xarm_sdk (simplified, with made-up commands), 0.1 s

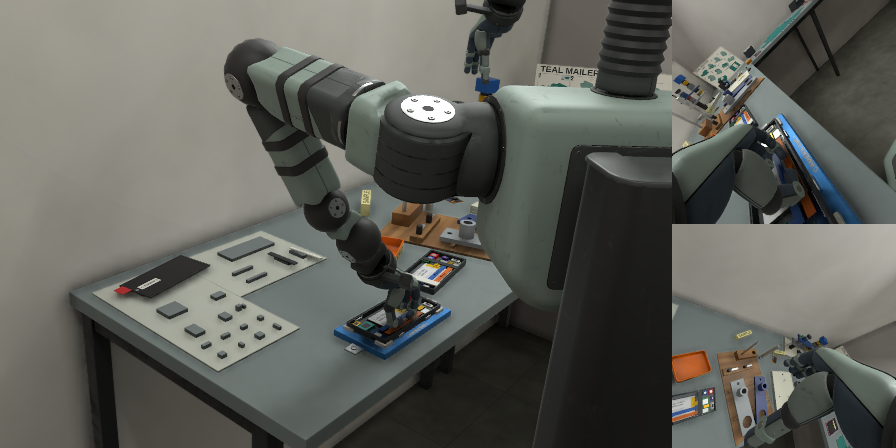R 560 12 403, 0 0 -100, 100 0 0, 81, tips 13 -10 103, 18 89 104, 3 90 105, -11 90 102. L 337 152 18, -11 -10 -99, -73 68 1, 8, tips 14 -24 90, 15 -52 90, 6 -37 53, -9 -36 47. Base. Camera -673 388 618, 92 -10 -38, -9 -99 5
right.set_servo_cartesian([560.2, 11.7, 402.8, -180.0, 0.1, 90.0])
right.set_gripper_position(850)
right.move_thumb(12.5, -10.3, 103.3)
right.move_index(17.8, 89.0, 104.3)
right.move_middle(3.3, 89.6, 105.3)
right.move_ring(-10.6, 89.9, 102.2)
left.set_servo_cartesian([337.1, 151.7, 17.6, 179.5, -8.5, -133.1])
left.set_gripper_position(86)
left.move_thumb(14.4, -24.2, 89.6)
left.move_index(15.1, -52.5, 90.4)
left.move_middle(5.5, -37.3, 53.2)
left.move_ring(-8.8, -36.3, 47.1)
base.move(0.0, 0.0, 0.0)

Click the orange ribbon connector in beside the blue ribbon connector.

right.set_servo_cartesian([561.5, 11.8, 402.6, -179.9, 0.1, 90.0])
left.set_servo_cartesian([335.6, 153.0, 9.5, 178.8, -8.4, -133.1])
left.set_gripper_position(0)
left.move_thumb(14.4, -28.6, 88.5)
left.move_index(16.0, -46.2, 89.5)
left.move_middle(5.5, -37.3, 53.4)
left.move_ring(-8.8, -36.2, 47.4)
base.move(-0.1, -0.1, 0.0)
